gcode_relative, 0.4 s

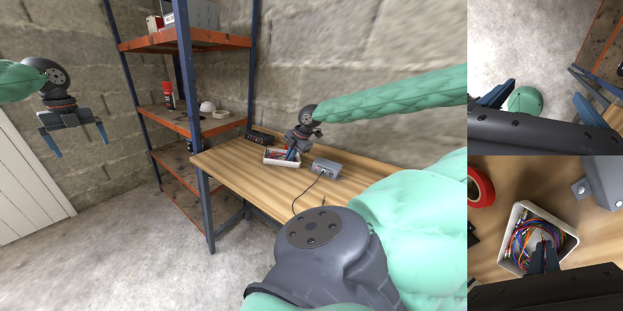R 306 -704 29, 25 -4 -97, -88 40 -25, 6. L 792 -120 159, 0 0 -100, 0 -100 0, 110. Camera 114 -75 391, 55 -67 -50, -77 -63 0

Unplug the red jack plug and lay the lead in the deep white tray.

T1 G91 G1 X-1.4 Y-0.5 Z0.7 A0.0 B0.0 C0.0 S0.0
T2 G91 G1 X0.1 Y0.4 Z0.0
